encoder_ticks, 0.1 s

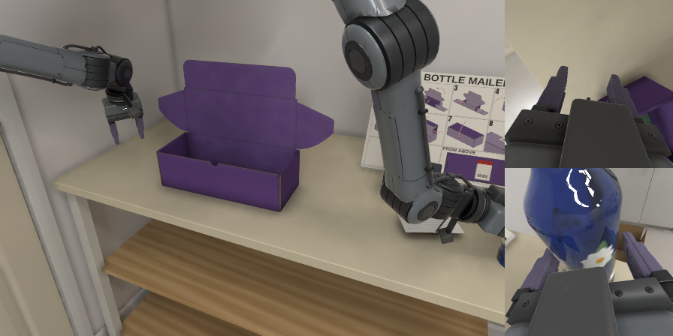R joints -12 37 -37 43 51 -24 89, 242 -711 104, 44 -83 -34, -88 -47 0, 94. L joints -36 17 -19 113 30 -65 49, 225 273 132, 18 18 -97, 79 -61 3, 60. Torso joints 763. Base. Camera -533 -510 567, 78 40 -47, 44 -90 -3
1913,2473,1630,2540,2631,1772,3059,94,1639,2239,1836,3329,2385,1306,2610,60,763,0,0,2048

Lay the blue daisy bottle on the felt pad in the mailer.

1963,2451,1632,2446,2592,1818,3085,94,1640,2239,1836,3329,2385,1305,2610,60,762,0,0,2048
